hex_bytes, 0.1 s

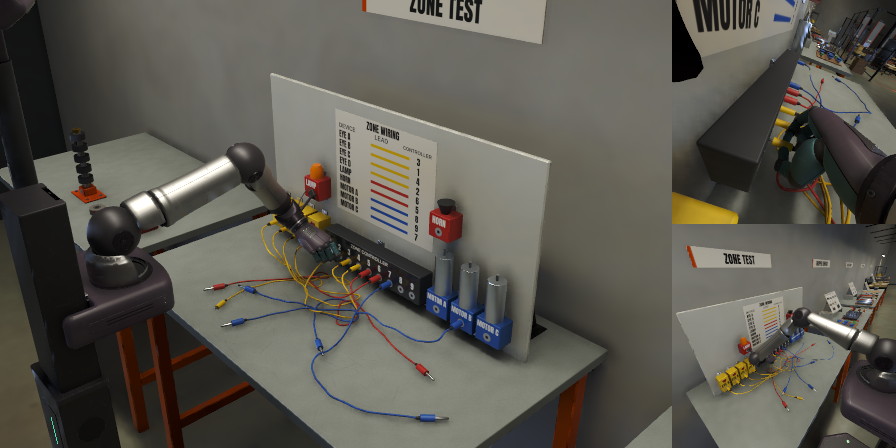R -30 1027 1815, 38 92 9, 59 -17 -79, 0, tips 18 37 106, 19 59 107, 6 45 62, -10 43 55, -22 42 50. Base. Camera 1077, -1 45 89, 100 2 0

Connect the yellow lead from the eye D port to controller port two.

81D80080A800800800FFF800800800800800800800800800800800800800800800800800800
